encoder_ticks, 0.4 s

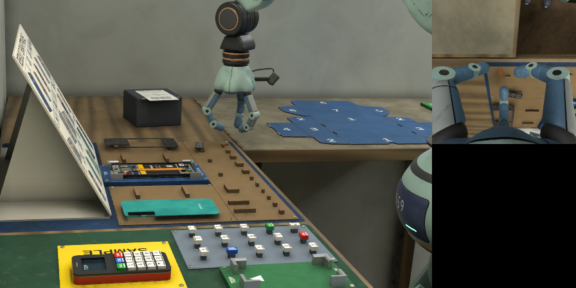R joints 36 31 105 5 39 -106, 371 -290 39, -3 -1 -100, 40 92 -2, 45, tips 0 -36 139, 23 13 133, -25 14 134. Torso joints 274. Base. Camera 622 1274 435, -13 -96 -26, -99 12 6
2457,2397,3247,2105,2489,841,45,0,-36,139,23,13,133,-25,14,134,274,0,0,2048

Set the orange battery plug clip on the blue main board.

2458,2415,3217,2137,2487,730,22,0,-24,133,14,8,133,-15,8,133,274,0,0,2048
